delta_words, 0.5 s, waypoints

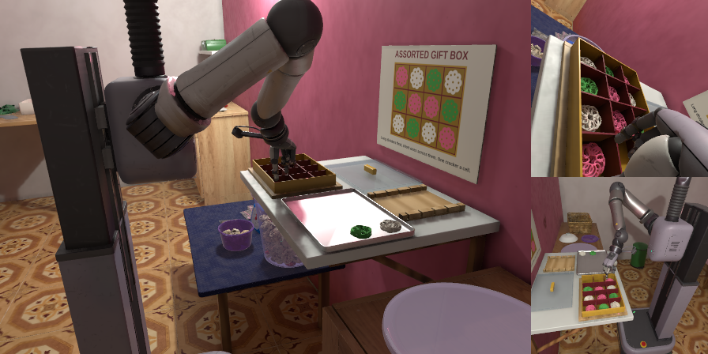R 31 327 991, 0 100 0, 48 0 88, 31, tips 13 9 105, 13 68 106, 5 36 59, -8 35 51. Base. Camera 382, -1 32 95, 100 4 0

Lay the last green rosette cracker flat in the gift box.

R right 94 up 14 near 172 tipaway 0 close 1t499502500i500500500m500501503r500500504 B500500500
